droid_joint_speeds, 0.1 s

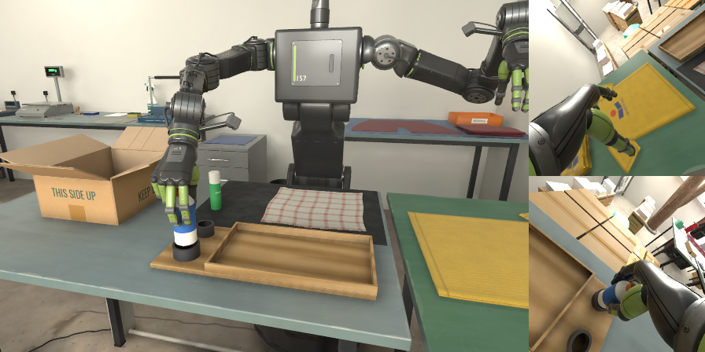R joints 80 18 -96 38 80 -41 21, 719 -181 99, -1 2 -100, 99 11 -1, 35, tips 15 22 124, 24 69 125, 6 74 125, -10 43 56, -22 42 51. L joints -13 68 46 116 75 -91 9, 372 476 292, 0 0 -100, -100 0 0, 96, tips 15 12 123, 23 -106 124, 6 -106 125, -10 -40 67, -22 -39 60. Torso joints 426. Base. Camera 1274 119 373, -92 -23 -31, -24 97 -1

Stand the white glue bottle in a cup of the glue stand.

[-0.04, -0.02, 0.01, -0.04, 0.00, 0.03, -0.03, 0.79, 0.000, 0.000, 0.000, 0.000, 0.000, 0.000, 0.000, 0.000, 0.000, 0.000, 0.000, 0.000, 0.000, 0.000, 0.000, 0.00, 0.00, 0.00, 0.00, 0.00, 0.00, 0.00, 0.00, 0.000, 0.000, 0.000, 0.000, 0.000, 0.000, 0.000, 0.000, 0.000, 0.000, 0.000, 0.000, 0.000, 0.000, 0.000, 0.000, 0.000, 0.000, 0.00]
